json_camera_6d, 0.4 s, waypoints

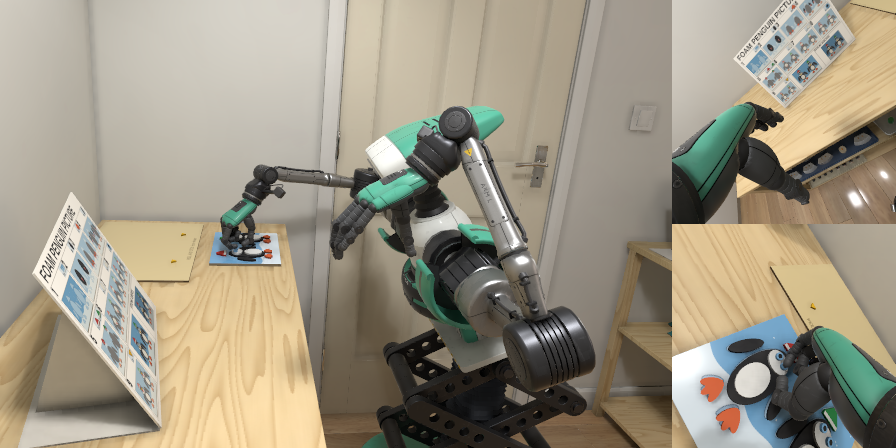R -271 69 1560, 0 94 34, -79 21 -58, 4, tips 17 32 107, 18 60 107, 6 43 74, -10 40 66, -22 39 59. L 60 39 872, -8 95 29, 99 4 15, 96, tips 15 12 123, 21 -106 124, 4 -106 125, -13 -107 122, -28 -104 102. Base. Camera 561, 7 -95 -29
{"right": {"position": [-0.271, 0.069, 1.560], "rotation": [0.612, 0.266, -0.744, -0.791, 0.208, -0.576], "gripper": 0.004, "thumb": [0.017, 0.032, 0.107], "index": [0.018, 0.060, 0.107], "middle": [0.006, 0.043, 0.074], "ring": [-0.010, 0.040, 0.066], "little": [-0.022, 0.039, 0.059]}, "left": {"position": [0.060, 0.039, 0.872], "rotation": [-0.128, -0.302, 0.945, 0.989, 0.037, 0.146], "gripper": 0.096, "thumb": [0.015, 0.012, 0.123], "index": [0.021, -0.106, 0.124], "middle": [0.004, -0.106, 0.125], "ring": [-0.013, -0.107, 0.122], "little": [-0.028, -0.104, 0.102]}, "base": [0.000, 0.000, 0.000]}

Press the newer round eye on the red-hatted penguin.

{"right": {"position": [-0.270, 0.069, 1.560], "rotation": [0.613, 0.265, -0.744, -0.790, 0.218, -0.573], "gripper": 0.005, "thumb": [0.017, 0.032, 0.107], "index": [0.017, 0.062, 0.110], "middle": [0.006, 0.043, 0.074], "ring": [-0.010, 0.040, 0.066], "little": [-0.022, 0.039, 0.059]}, "left": {"position": [0.059, 0.038, 0.873], "rotation": [-0.128, -0.301, 0.945, 0.989, 0.037, 0.145], "gripper": 0.096, "thumb": [0.015, 0.012, 0.123], "index": [0.021, -0.106, 0.124], "middle": [0.004, -0.106, 0.125], "ring": [-0.013, -0.107, 0.122], "little": [-0.028, -0.104, 0.102]}, "base": [0.000, 0.000, 0.000]}
